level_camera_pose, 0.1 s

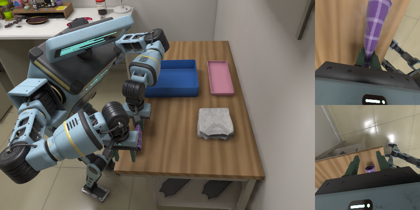R -153 736 543, 1 100 -1, -100 1 9, 50. L -120 799 751, 0 100 0, -100 0 10, 16. Base. Camera 874, -3 67 74, 100 5 0
R462684386501600499400501509050 L470700438500600500400500510016 B500500500

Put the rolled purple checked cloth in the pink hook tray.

L473688441501600500400501510008
